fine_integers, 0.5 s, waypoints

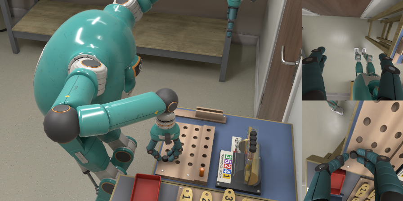R 350 -346 19, 1 0 -100, 92 39 1, 18, tips 0 -18 145, 12 18 146, -12 17 146. L 495 223 203, 0 0 -100, 0 -100 0, 126, tips 0 75 145, 12 -74 147, -12 -74 147. Base. Camera 492 -1180 974, -17 74 -65, 98 22 0
34986,-34566,1926,17243,26148,147,1815,0,-1772,14493,1152,1771,14612,-1151,1733,14612,49525,22307,20320,31413,22,8,12610,0,7515,14544,1151,-7408,14653,-1152,-7408,14653,0,0,0

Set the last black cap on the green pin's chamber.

34937,-34577,1382,17242,26147,152,0,0,-1242,14544,1152,1268,14667,-1152,1394,14646,49522,22312,20309,31413,23,5,12610,0,7515,14544,1152,-7408,14653,-1152,-7408,14653,-1,0,0
